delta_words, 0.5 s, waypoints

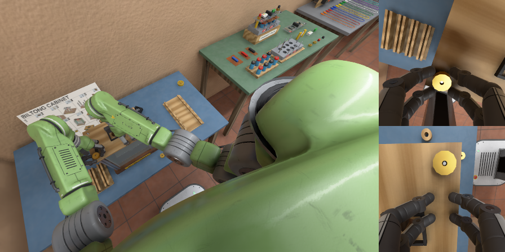R -296 658 299, 0 100 0, 57 0 -82, 20, tips 19 -18 146, 18 18 147, -18 19 147, -18 -18 147. L -426 655 202, 0 100 0, 60 0 80, 19, tips 18 18 146, 18 -18 147, -18 -18 147, -18 18 147. Base. Camera 1672, 0 88 48, 100 0 0

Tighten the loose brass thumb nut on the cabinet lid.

R right 2 down 12 near 1 tipright 1 open 2t500500500i500503502m500499501r500500501 L left 1 down 6 away 1 cw 7 close 19t500484495i500520493m500520493r500479493 B499500500
